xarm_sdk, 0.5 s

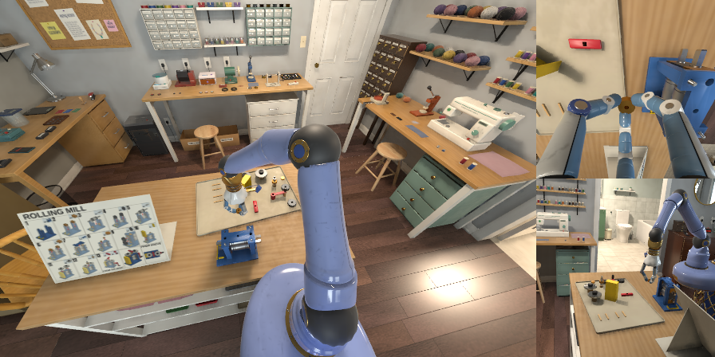R 474 184 140, 0 0 -100, -89 46 0, 18, tips 0 -16 146, 15 9 146, -16 9 146. Base. Camera 20 137 784, 69 -12 -72, -17 -98 0
arm.set_servo_cartesian([473.9, 184.3, 140.1, -179.9, 0.0, -117.5])
arm.set_gripper_position(110)
arm.move_thumb(0.0, -15.9, 145.8)
arm.move_index(14.6, 9.2, 145.8)
arm.move_middle(-16.4, 8.5, 146.0)
base.move(0.0, 0.0, 0.0)

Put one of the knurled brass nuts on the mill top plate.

arm.set_servo_cartesian([426.7, 162.9, 164.9, -180.3, 0.2, -76.7])
arm.set_gripper_position(21)
arm.move_thumb(0.0, -6.3, 141.2)
arm.move_index(3.0, 1.6, 139.4)
arm.move_middle(-2.4, 2.6, 139.0)
base.move(0.0, -0.2, 0.0)
